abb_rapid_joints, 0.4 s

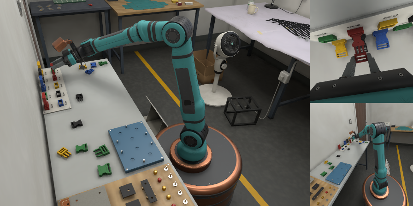R joints 73 11 104 87 45 -107, 446 -734 941, 85 -39 -34, 41 91 0, 33. Base. Camera 1007 482 1632, -61 -51 -60, -66 75 4
MoveAbsJ [73.3,11.0,104.4,86.6,45.1,-106.7], vmax, fine, tool0;
g_MoveTo 33.5;
Set_base [0.0,0.0,0.0];

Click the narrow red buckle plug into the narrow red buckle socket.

MoveAbsJ [73.3,12.0,106.2,89.3,45.0,-110.6], vmax, fine, tool0;
g_MoveTo 0.0;
Set_base [0.0,-0.1,0.0];
